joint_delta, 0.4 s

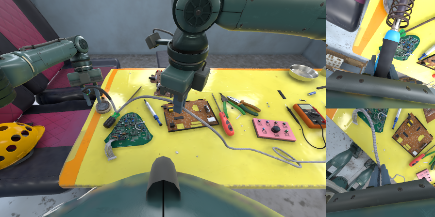R joints 105 25 -87 114 106 -92 29, 353 -39 900, 1 2 -100, 87 -49 0, 6. L joints 84 28 -98 41 110 -105 35, 523 276 745, -48 -15 -86, 36 -93 -3, 27. Torso joints 236. Base. Head 0 48. Camera 108 0 1162, 67 0 -74, 0 -100 0

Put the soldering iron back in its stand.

R500500500500499501501494 L519532470575494567530497 T501 B500500500
